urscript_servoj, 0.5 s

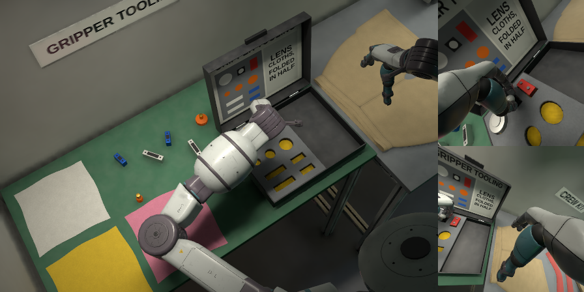R joints 144 52 -72 111 -100 97 -124, 705 -201 328, 0 0 -100, 100 0 0, 119, tips 21 -14 152, 30 130 154, 6 130 155. L joints 116 43 -71 110 55 -84 57, 799 114 73, 2 1 -100, -100 9 -2, 16, tips 21 -39 153, 30 -75 154, 5 -75 154. Torso joints 283. Base. Camera -17 433 1490, 48 -10 -87, -27 -96 -4
servoj([2.5076, 0.9101, -1.2482, 1.9377, -1.7436, 1.6918, -2.1579]) # right
rq_move(0) # right
set_thumb([0.021, -0.014, 0.152]) # right
set_index([0.030, 0.130, 0.154]) # right
set_middle([0.006, 0.130, 0.155]) # right
servoj([2.0305, 0.7572, -1.2397, 1.9139, 0.9565, -1.4655, 0.9915]) # left
rq_move(221) # left
set_thumb([0.021, -0.039, 0.153]) # left
set_index([0.030, -0.075, 0.154]) # left
set_middle([0.005, -0.075, 0.154]) # left
set_torso([0.283])
set_base([0.000, 0.000, 0.0000])

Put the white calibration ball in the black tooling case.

servoj([2.0196, 0.7587, -1.2424, 1.9157, 0.9457, -1.4585, 0.9940]) # left
rq_move(254) # left
set_thumb([0.021, -0.046, 0.151]) # left
set_index([0.030, -0.071, 0.153]) # left
set_middle([0.006, -0.071, 0.153]) # left
